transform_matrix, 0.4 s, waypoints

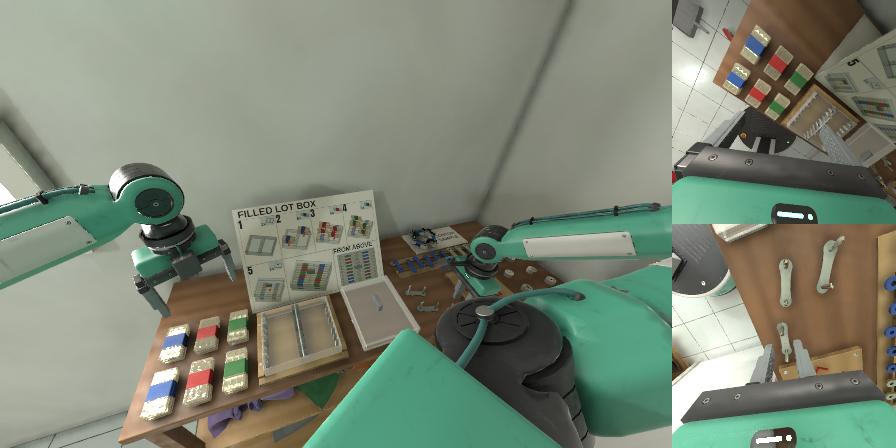R 157 -589 47, 0 1 -100, 83 -55 0, 29. L 497 -64 235, 0 0 -100, 0 -100 0, 110. Base. Camera 117 -63 588, 59 -56 -58, -69 -73 0
right matrix: 0.551 0.834 0.002 0.157 0.834 -0.551 0.009 -0.589 0.008 -0.003 -1.000 0.047; gripper: 0.029
left matrix: 1.000 0.001 -0.002 0.497 0.001 -1.000 0.002 -0.064 -0.002 -0.002 -1.000 0.235; gripper: 0.110
base: 0.000 0.000 0.000

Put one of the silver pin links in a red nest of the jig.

right matrix: 0.557 0.830 0.006 0.157 0.830 -0.557 0.003 -0.589 0.006 0.004 -1.000 0.015
left matrix: 1.000 0.001 -0.001 0.497 0.001 -1.000 0.001 -0.064 -0.001 -0.001 -1.000 0.235
